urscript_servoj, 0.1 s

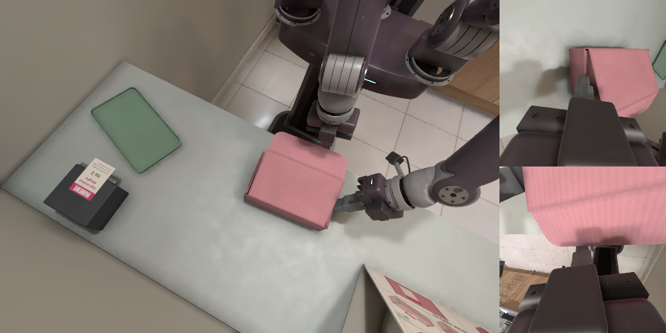R joints -30 22 15 110 28 29 0, 366 46 968, -2 25 -97, 9 -96 -25, 0. L joints 8 38 4 115 72 31 -76, 481 138 932, 25 -46 -85, -9 -88 46, 0. Torso joints 718. Base. Camera 706 -29 1488, -35 -11 -93, -47 88 7
servoj([-0.5215, 0.3820, 0.2683, 1.9233, 0.4870, 0.5068, 0.0066]) # right
rq_move(255) # right
servoj([0.1428, 0.6710, 0.0739, 1.9995, 1.2596, 0.5478, -1.3242]) # left
rq_move(255) # left
set_torso([0.718])
set_base([0.000, 0.000, 0.0000])

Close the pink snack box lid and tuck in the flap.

servoj([-0.4993, 0.4433, 0.2632, 1.8589, 0.4802, 0.5172, -0.0069]) # right
rq_move(254) # right
servoj([0.1385, 0.6765, 0.0779, 1.9967, 1.2686, 0.5387, -1.3311]) # left
rq_move(254) # left
set_base([0.000, 0.000, -0.0001])
